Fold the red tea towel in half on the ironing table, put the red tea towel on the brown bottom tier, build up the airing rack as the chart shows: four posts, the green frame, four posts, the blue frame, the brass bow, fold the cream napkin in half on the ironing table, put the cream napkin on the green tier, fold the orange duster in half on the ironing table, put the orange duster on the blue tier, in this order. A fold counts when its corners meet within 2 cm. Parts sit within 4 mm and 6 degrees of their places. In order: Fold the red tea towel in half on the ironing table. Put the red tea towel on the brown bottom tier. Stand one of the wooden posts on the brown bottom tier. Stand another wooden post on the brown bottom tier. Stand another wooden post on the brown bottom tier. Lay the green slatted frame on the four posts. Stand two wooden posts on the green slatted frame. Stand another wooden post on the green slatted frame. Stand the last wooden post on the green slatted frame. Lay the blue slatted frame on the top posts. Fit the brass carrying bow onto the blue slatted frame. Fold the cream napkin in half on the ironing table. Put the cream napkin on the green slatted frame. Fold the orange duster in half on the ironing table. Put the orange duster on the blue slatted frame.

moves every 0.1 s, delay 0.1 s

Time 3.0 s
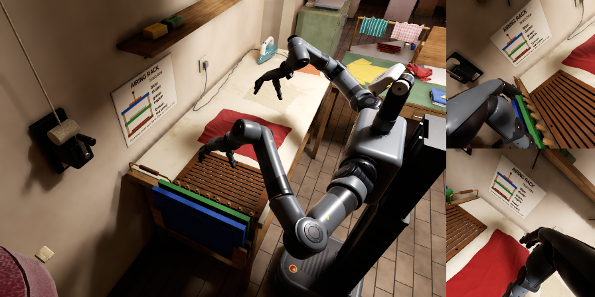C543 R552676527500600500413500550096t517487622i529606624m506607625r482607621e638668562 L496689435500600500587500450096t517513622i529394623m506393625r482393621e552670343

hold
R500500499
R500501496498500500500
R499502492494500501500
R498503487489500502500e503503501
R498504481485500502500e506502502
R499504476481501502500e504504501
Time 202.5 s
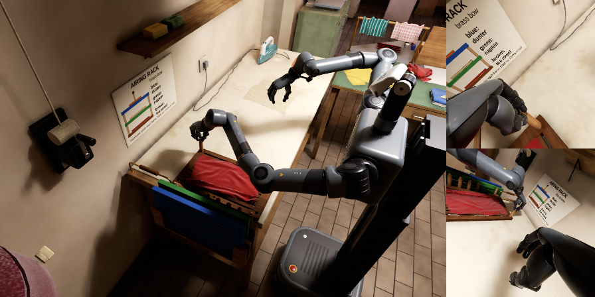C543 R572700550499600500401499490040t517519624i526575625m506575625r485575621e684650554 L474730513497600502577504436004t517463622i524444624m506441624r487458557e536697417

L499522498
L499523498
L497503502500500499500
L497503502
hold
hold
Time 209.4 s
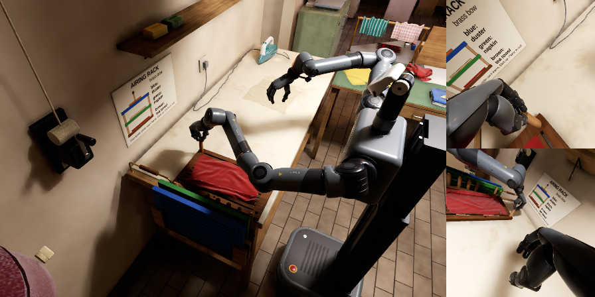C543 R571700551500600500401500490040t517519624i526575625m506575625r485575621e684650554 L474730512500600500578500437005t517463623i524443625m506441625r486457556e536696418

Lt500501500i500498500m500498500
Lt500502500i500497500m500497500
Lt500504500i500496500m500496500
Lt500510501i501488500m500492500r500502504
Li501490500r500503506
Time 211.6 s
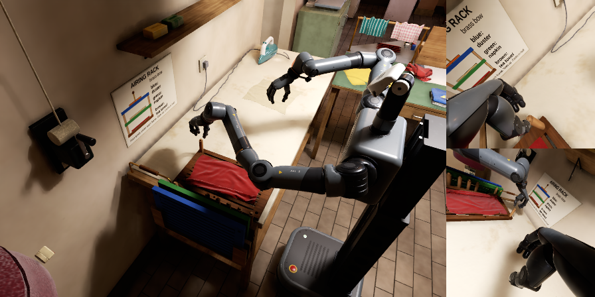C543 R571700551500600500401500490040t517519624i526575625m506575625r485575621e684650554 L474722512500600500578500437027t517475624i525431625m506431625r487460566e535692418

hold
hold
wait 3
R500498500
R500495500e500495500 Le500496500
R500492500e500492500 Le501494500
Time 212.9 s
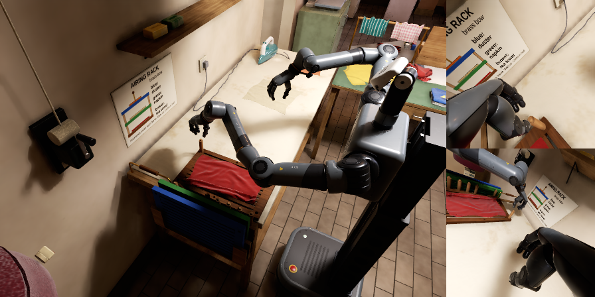C543 R571694551500600500401500490040t517519624i526575625m506575625r485575621e684644554 L474721512500600500578500437027t517475624i525431625m506431625r487460566e536688418

R500482500e500482500 Le502489500
R500481500e500480500 L500500499500500500500e502489500
R500480500e500479500 Le503488501
R500478500e500479500 Le503487501
R501479500e500478500 Le503487501
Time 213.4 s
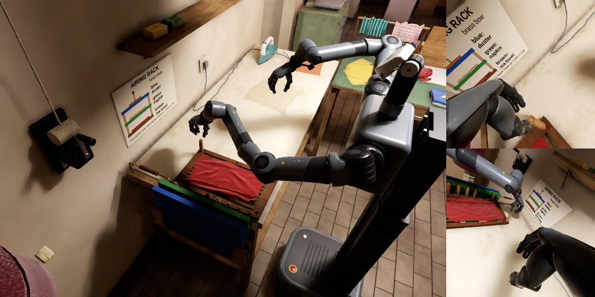C543 R571684551500600500401500490040t517519624i526575625m506575625r485575621e684633554 L474721512500600500578500437027t517475624i525431625m506431625r487460566e537682418

R500478500e500478500 Le503486501
R500477499e500478500 Le504486502
R500479499e500478500 Le504486502
R500480500e500479500 Le504486502
R500479500e500480500 Le504486503
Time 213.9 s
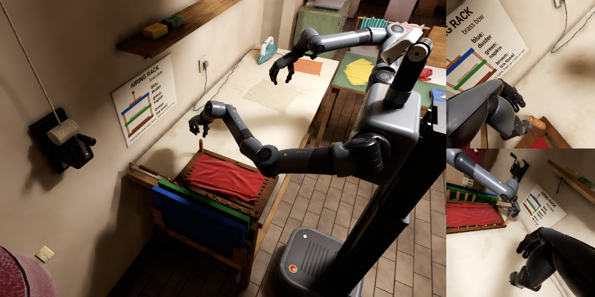C543 R571671551500600500401500490040t517519624i526575625m506575625r485575621e684619554 L474721512500600500577500437027t517475624i525431625m506431625r487460566e539673419

R501480500e500480500 Le504487503
R500482500e500481500 Le504487503
R500483500e500483500 L501499500e503489503
R500485500e500485500 Le503490503
R500487500e500487500 Le503491503
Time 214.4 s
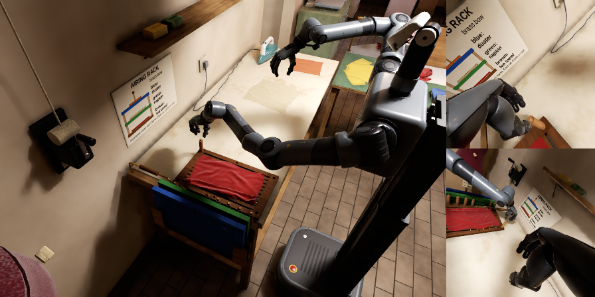C543 R571661551500600500401500490040t517519624i526575625m506575625r485575621e684611554 L474721512500600500577500437027t517475624i525431625m506431625r487460566e541667421

R500489500e500489500 Le502492503
R500491499e500491500 L500499500e502493502
R500493499e500494500 Le501495502
R500495500e500496500
hold
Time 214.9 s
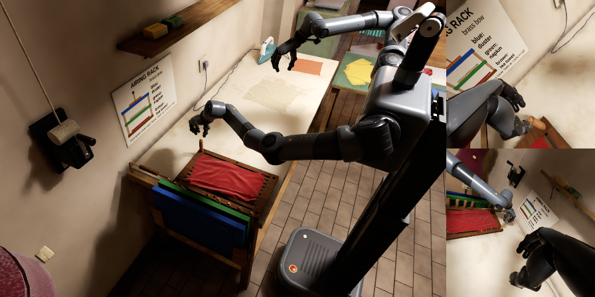C543 R571656551500600500401500490040t517519624i526575625m506575625r485575621e684605554 L474721512500600500578500437027t517475624i525431625m506431625r487460566e543663422

hold
hold
hold
L501499492
L502499484
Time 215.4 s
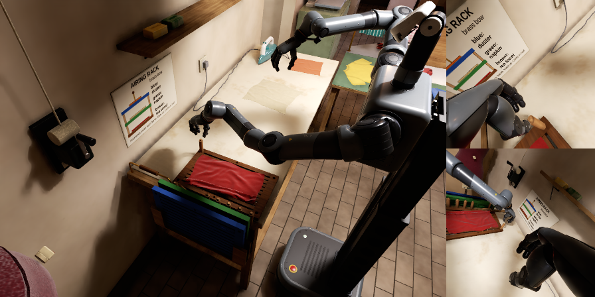C543 R571655551500600500401500490040t517519624i526575625m506575625r485575621e684605554 L474721512500600500577500437027t517475624i525431625m506431625r487460566e543663422

L503500475
L504500470
L505500468
L505500469
L504500469
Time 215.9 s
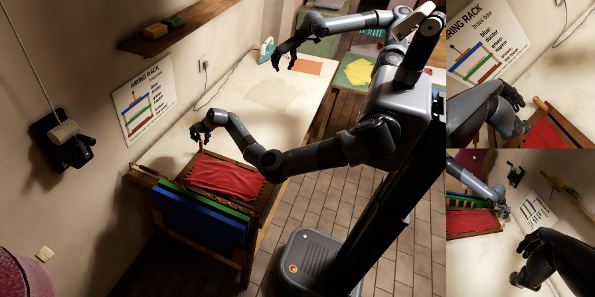C543 R571655551500600500401500490040t517519624i526575625m506575625r485575621e684605554 L476721496500600500578500437027t517475624i525431625m506431625r487460566e541668402

L504500469
L505500469
L505500469
L504500468e503497470
L504500469e503495470
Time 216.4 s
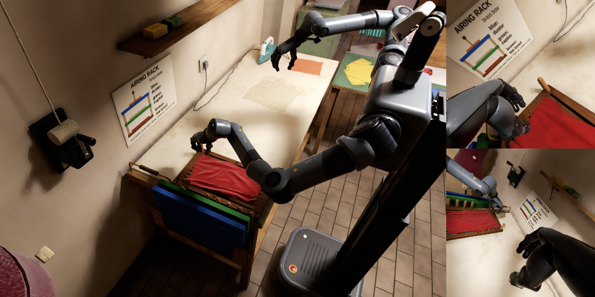C543 R571655551500600500401500490040t517519624i526575625m506575625r485575621e684605554 L478721480500600500578500437027t517475624i525431625m506431625r487460566e542670387

L505500469
L505501469
L504501469
L504500469
L505501468
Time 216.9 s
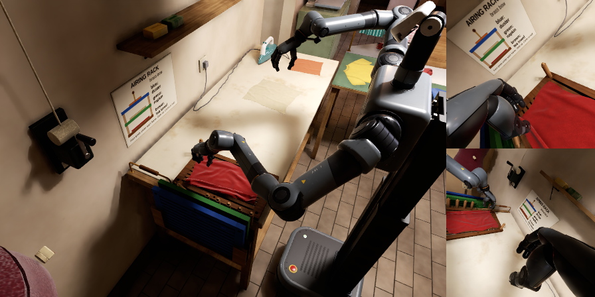C543 R571655551500600500401500490040t517519624i526575625m506575625r485575621e684605554 L480721463500600500578500437027t517475624i525431625m506431625r487460566e545668371

L504501468
L504502469
L504501469
L505502469
L504503469
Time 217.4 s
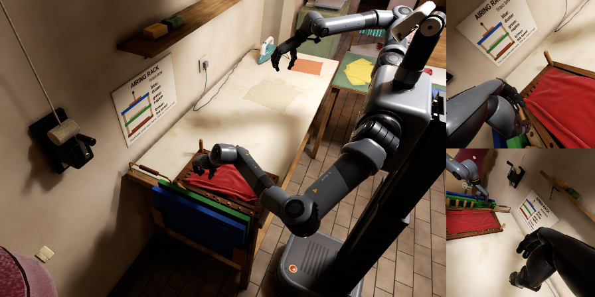C543 R571655551500600500401500490040t517519624i526575625m506575625r485575621e684605554 L482722445500600500578500437027t517475624i525431625m506431625r487460566e551664356

L504505469
L504507472
L503514482
L501519492
L500518498
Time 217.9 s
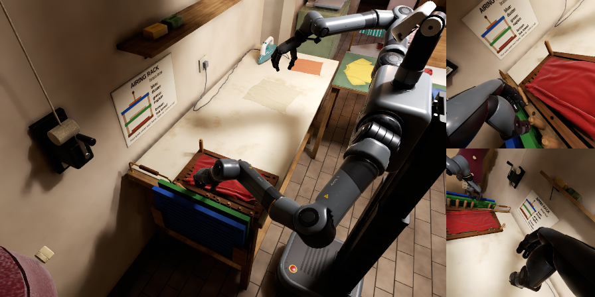C543 R571655551500600500401500490040t517519624i526575625m506575625r485575621e684605554 L484727432500600500578500437027t517475624i525431625m506431625r487460566e556659346

L500513500
L500507500
L501502500
hold
hold
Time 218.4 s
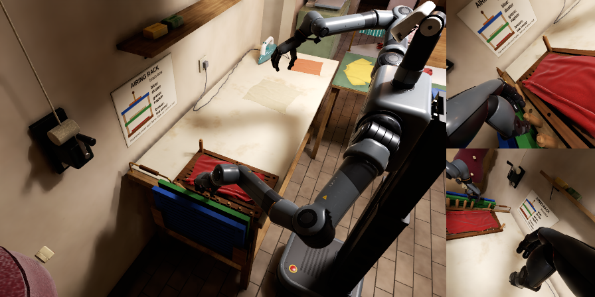C543 R571655551500600500401500490040t517519624i526575625m506575625r485575621e684605554 L484732432500600500578500437027t517475624i525431625m506431625r487460566e557662347

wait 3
L499500501
hold
L500500500
hold
hold
L500501500
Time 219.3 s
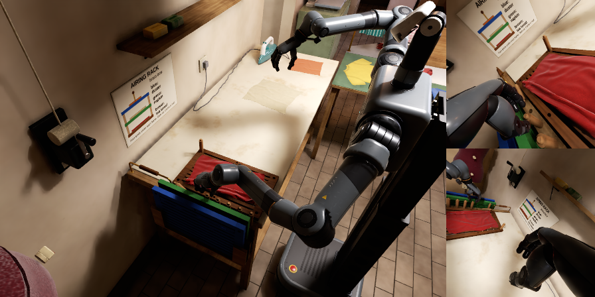C543 R571655551500600500401500490040t517519624i526575625m506575625r485575621e684605554 L484732432500600500578500437027t517475624i525431625m506431625r487460566e557662348

L500502500
L500503500
L500504500
L501506500
L501506500
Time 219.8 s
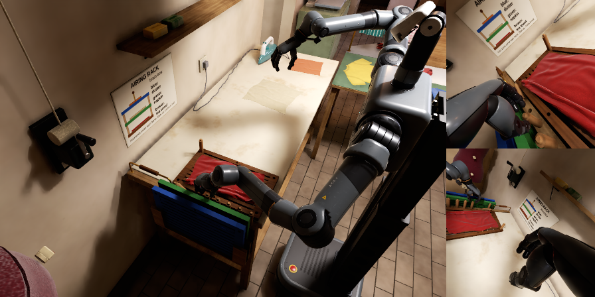C543 R571655551500600500401500490040t517519624i526575625m506575625r485575621e684605554 L484734432500600500578500437027t517475624i525431625m506431625r487460566e557664348

L500505500
L500505500
L500505500
L500506499
L500505499500501500500
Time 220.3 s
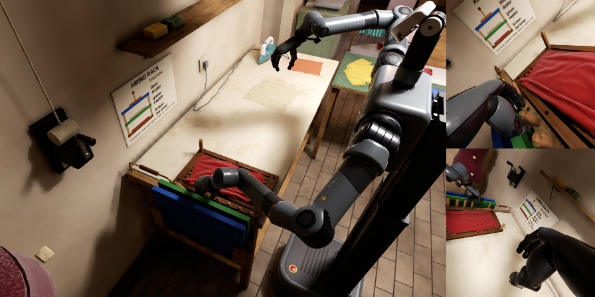C543 R571655551500600500401500490040t517519624i526575625m506575625r485575621e684605554 L484737432500600500578500437027t517475624i525431625m506431625r487460566e558665349

L500505500
L500505501
L501505500
L501505500
L500505500
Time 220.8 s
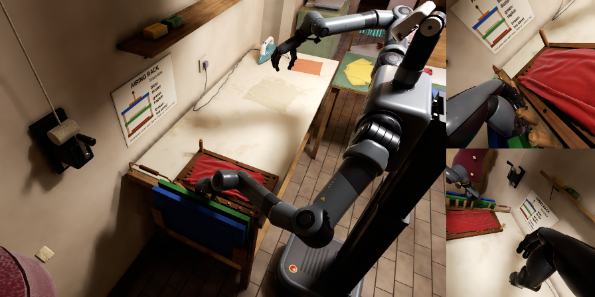C543 R571655551500600500401500490040t517519624i526575625m506575625r485575621e684605554 L484740432500600500577500436027t517475624i525431625m506431625r487460566e558667350

L500504500
L500502500
hold
L500501500
hold
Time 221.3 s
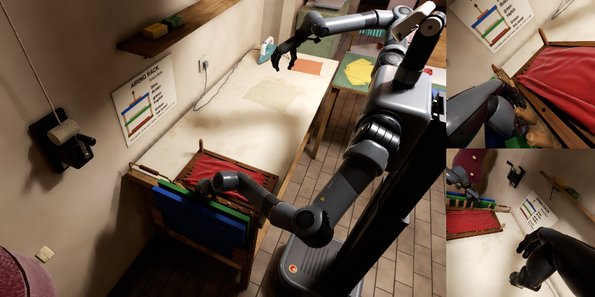C543 R571655551500600500401500490040t517519624i526575625m506575625r485575621e684605554 L484741432500600500577500436027t517475624i525431625m506431625r487460566e558667350

hold
hold
Lt500495500i500505500m500505500
hold
Lt500495500i500505500m500505500
Lt500496500i500505500m500506500
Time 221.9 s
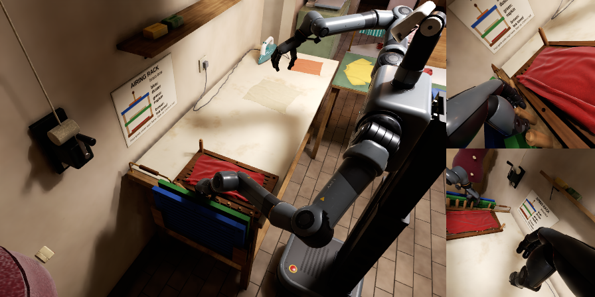C543 R571655551500600500401500490040t517519624i526575625m506575625r485575621e684605554 L484741432500600500577500436019t517471624i525435625m506435625r487460566e558667350

Lt500496500i500505500m500505500
Lt500496500i500505500m500506500
Lt500495498i500502499m500503498
Lt502484494i499507497m500507496r500500498
Lt503474490i499511495m500511494r500500497
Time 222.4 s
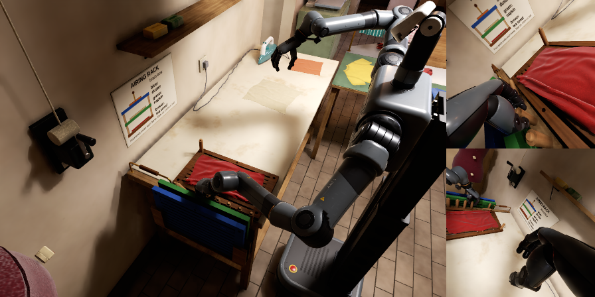C543 R571655551500600500401500490040t517519624i526575625m506575625r485575621e684605554 L484741432500600500577500436012t517468623i525439624m506440624r487460566e558667350

Lt503473489i499513495m500513494
Li499514495r500500497
Lr500500497
hold
Lr500500497
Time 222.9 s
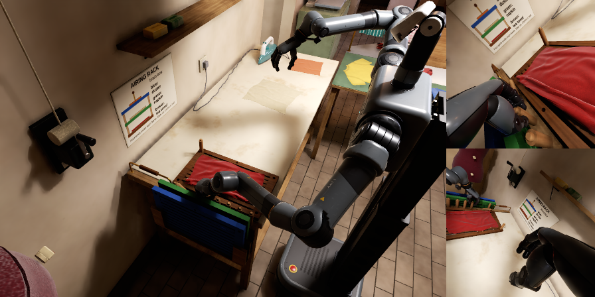C543 R571655551500600500401500490040t517519624i526575625m506575625r485575621e684605554 L484741432500600500577500436010t517466623i525439624m506440624r487460562e558667350

hold
hold
L500498499r500499498
L500496499
L500495500
L501495500r500499498
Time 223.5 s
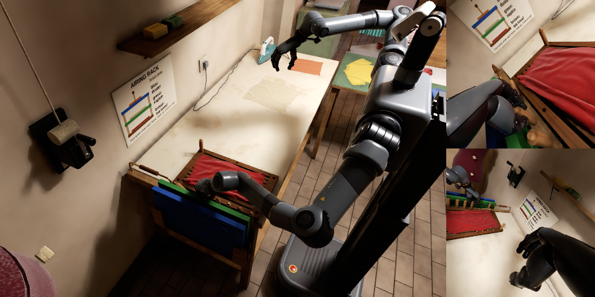C543 R571655551500600500401500490040t517519624i526575625m506575625r485575621e684605554 L484740432500600500577500436010t517466623i525439624m506440624r487459558e558667350

L500494500
L500494500
L500494501
L500495500
L500496500
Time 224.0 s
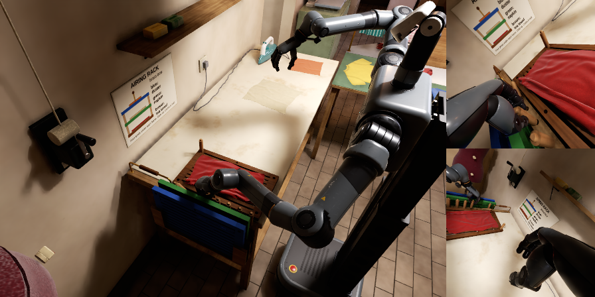C543 R571655551500600500401500490040t517519624i526575625m506575625r485575621e684605554 L484737432500600500577500436010t517466623i525439624m506440624r486458556e558666349

hold
hold
hold
L500492500
L501483501e497489496
L503476503e497486494
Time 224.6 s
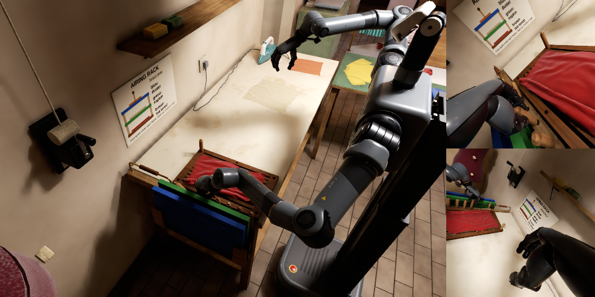C543 R571655551500600500401500490040t517519624i526575625m506575625r485575621e684605554 L484735432500600500577500436010t517466623i525439624m506440624r486458556e558664348

L506473505e497486494
L510476508500504500500
L515481511500508500500
L521487513500511500500
L526492514500512500500
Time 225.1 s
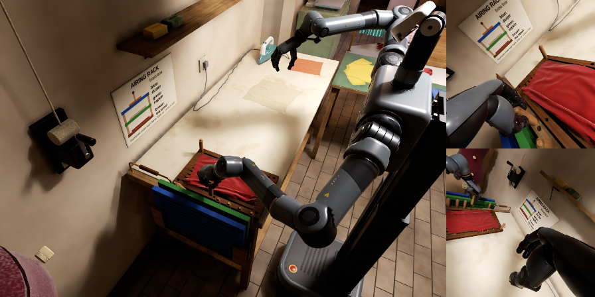C543 R571655551500600500401500490040t517519624i526575625m506575625r485575621e684605554 L490722436499600500572500430010t517466623i525439624m506440624r486458556e556656345

L528496513500512499500
L529497513500511499500
L529497513500510499500
L529498513500510500500
L529499514500510500500
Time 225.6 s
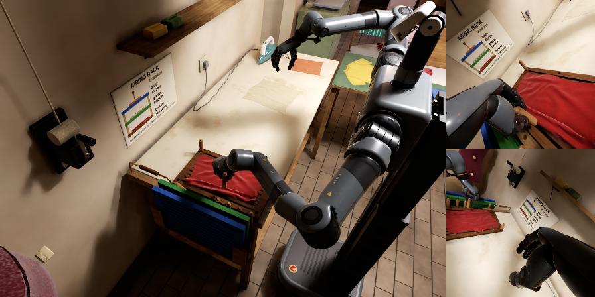C543 R571655551500600500401500490040t517519624i526575625m506575625r485575621e684605554 L504720442500600500557500418010t517466623i525439624m506440624r486458556e557654343

L530500514500510499500
L530500513500509499500
L529500513500508500500
L529500513500507500500
L530501512500507499500
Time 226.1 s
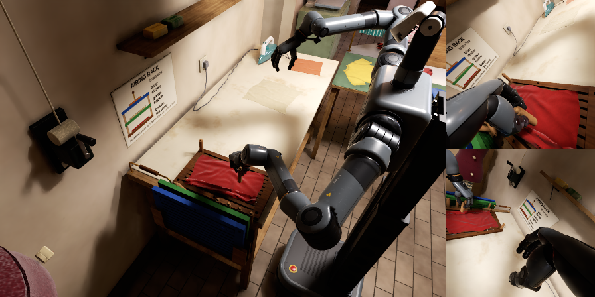C543 R571655551500600500401500490040t517519624i526575625m506575625r485575621e684605554 L522720450500600500540500408010t517466623i525439624m506440624r486458556e558656343

L530501512500507499500
L530501512500507500500
L530501512500507500500
L530501512500506500500
L529501512500506500500
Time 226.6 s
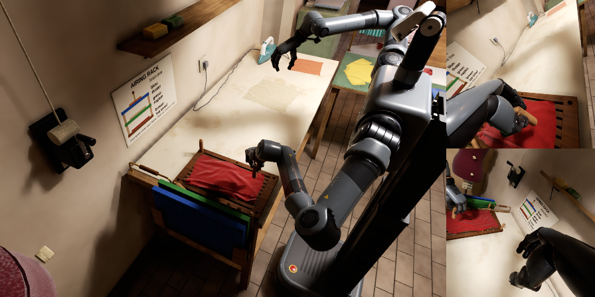C543 R571655551500600500401500490040t517519624i526575625m506575625r485575621e684605554 L537720456500600499529500404010t517466623i525439624m506440624r486458556e558660345

L530502512501507499500
L530502511500508499500r500499500
L530503511500509500500
L528504511500511500500t502476491
L526506510500512500500
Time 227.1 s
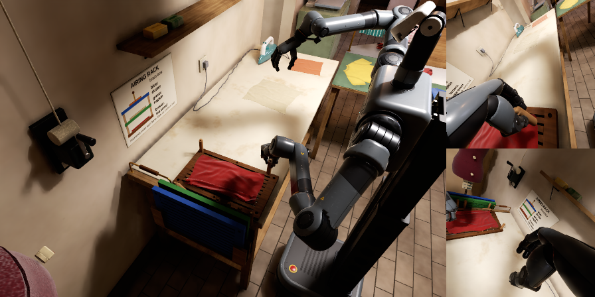C543 R571655551500600500401500490040t517519624i526575625m506575625r485575621e684605554 L553722462500600500515500401010t517466623i525439624m506440624r486457556e559667348

L517510507500509500500
L507514503500506499500
L501514500
L500512499
L500507499
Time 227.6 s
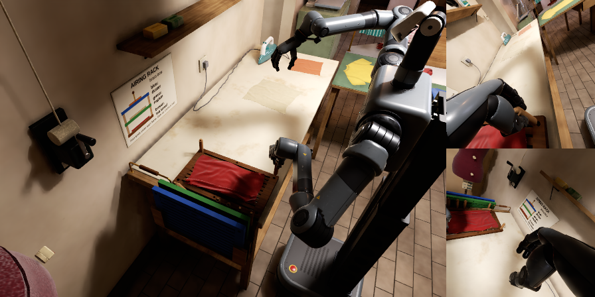C543 R571655551500600500401500490040t517519624i526575625m506575625r485575621e684605554 L561727465500600499501499400010t516466623i525440624m506440624r486457556e559670352

L500502500
hold
hold
L499503500501500500500
L498505501501500499500
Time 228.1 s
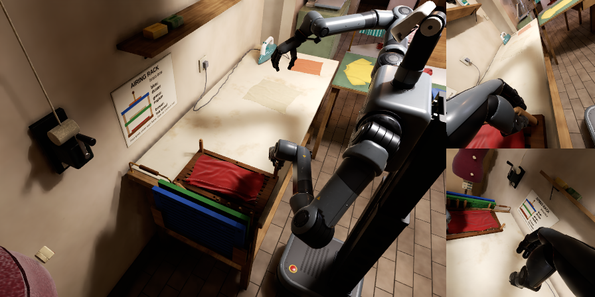C543 R571655551500600500401500490040t517519624i526575625m506575625r485575621e684605554 L561729465500600500501500400010t516466623i525440624m506440624r486457556e560671352

L498506502501500499500
L498506502501500499500
L498504501
hold
L500500500
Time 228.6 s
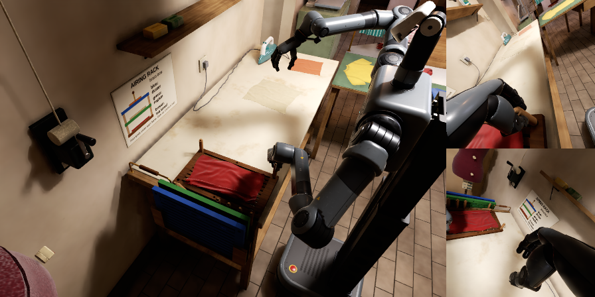C543 R571655551500600500401500490040t517519624i526575625m506575625r485575621e684605554 L560732466502600501501501400010t516466623i525440624m506440624r486457556e560672352

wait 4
L500501500
L500502500
L500502500
L500502500
L500502499
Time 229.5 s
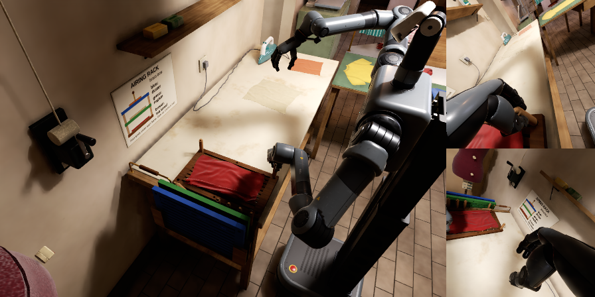C543 R571655551500600500401500490040t517519624i526575625m506575625r485575621e684605554 L560733466502600501501501400010t516466623i525440624m506440624r486457556e560672352

L500502499
L500502500t504475490
L501502500
L501502500
L500502500
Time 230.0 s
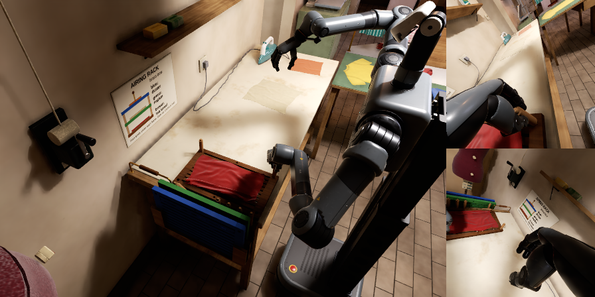C543 R571655551500600500401500490040t517519624i526575625m506575625r485575621e684605554 L560734466502600501501501400010t517466623i525440624m506440624r486457556e560673352

L500502500
L500502500
L500502500
L500502500
L500502500
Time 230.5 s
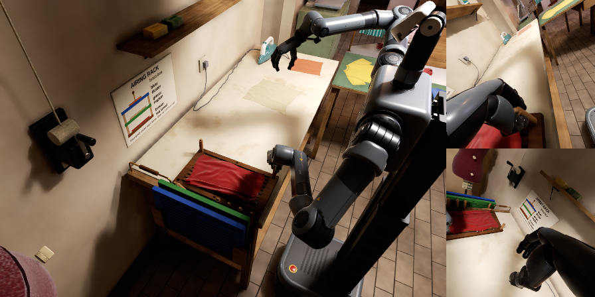C543 R571655551500600500401500490040t517519624i526575625m506575625r485575621e684605554 L560735466502600501501501400010t517466623i525439624m506440624r486457556e560673353

L500502499
L500502499
L500502500
L500502500
L500500500
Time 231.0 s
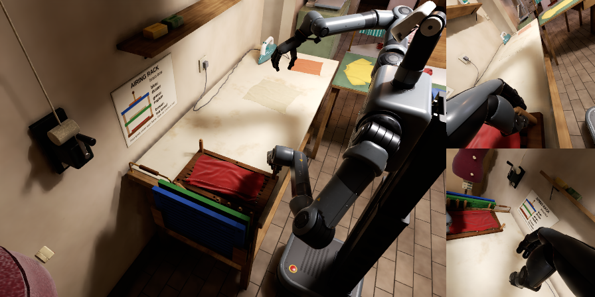C543 R571655551500600500401500490040t517519624i526575625m506575625r485575621e684605554 L560736466502600501501501400010t517466623i525440624m506440624r486457556e561673353

hold
hold
hold
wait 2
Lt502477491m500512495
Lt501488497i500507498m500506498
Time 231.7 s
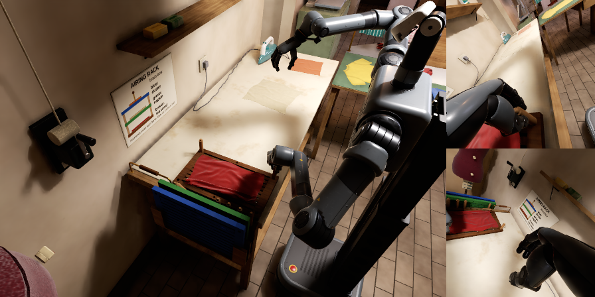C543 R571655551500600500401500490040t517519624i526575625m506575625r485575621e684605554 L560736466502600501501501400010t517466623i525440624m506440624r486457556e561673353

Lt500501500i500499500m500501500
Lm500499500
Lt500501500i500498500m500498500
Lt500501500i500498500m500498500
Lt500503500i500497500m500497500
Lt500506500i501494500m500493500r500502504
Lr500501505
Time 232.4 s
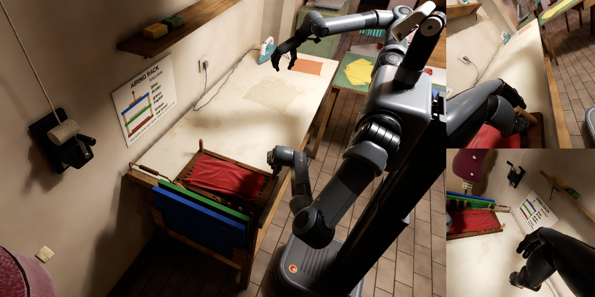C543 R571655551500600500401500490040t517519624i526575625m506575625r485575621e684605554 L560736466502600501501501400017t517470623i525436625m506437625r486457556e561673353

Lm500496500r500501505
Li500499500r500501506
Lr500501505
Lr500501504
hold
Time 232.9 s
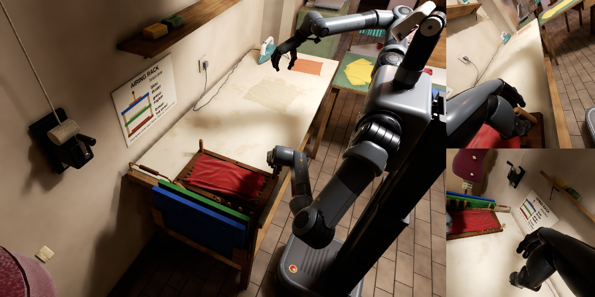C543 R571655551500600500401500490040t517519624i526575625m506575625r485575621e684605554 L560736466502600501501501400027t517475623i525431625m506431625r487459565e561673353

hold
L500492500r500500501
L500483500
L499475499
L497472498500499500500
